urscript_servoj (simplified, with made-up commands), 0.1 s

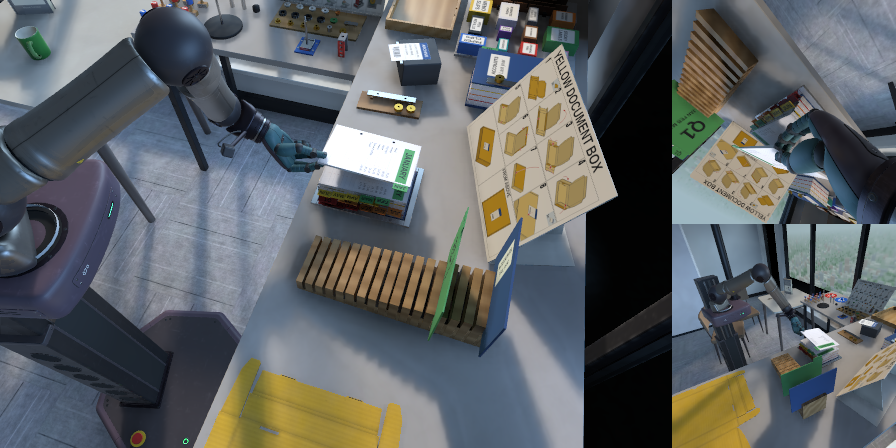R joints -32 70 32 95 64 -76 141, 511 321 137, 99 -12 10, 8 -11 -99, 0, tips 14 40 124, 23 53 125, 7 54 125, -9 41 58, -20 38 54. Torso joints 890. Base. Camera 589 -329 882, -4 54 -84, 100 5 -2
servoj([-0.5660, 1.2157, 0.5632, 1.6653, 1.1167, -1.3281, 2.4579])
rq_move(255)
set_thumb([0.014, 0.040, 0.124])
set_index([0.023, 0.053, 0.125])
set_middle([0.007, 0.054, 0.125])
set_ring([-0.009, 0.041, 0.058])
set_little([-0.020, 0.038, 0.054])
set_torso([0.890])
set_base([0.000, 0.000, 0.0000])

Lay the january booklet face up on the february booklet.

servoj([-0.5687, 1.2258, 0.5565, 1.6643, 1.0987, -1.3262, 2.4711])
set_thumb([0.021, 0.079, 0.101])
set_index([0.019, 0.034, 0.115])
set_middle([0.004, 0.036, 0.114])
set_ring([-0.010, 0.041, 0.057])
set_little([-0.019, 0.038, 0.055])
